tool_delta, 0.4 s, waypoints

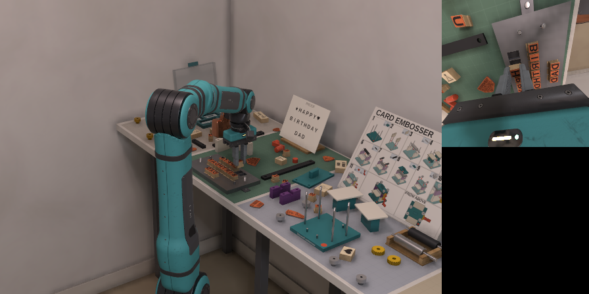R 70 1045 2185, 0 100 0, -82 0 -57, 19. Camera 1904, 0 41 91, 100 0 0

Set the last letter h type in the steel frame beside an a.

R500500505500500500481
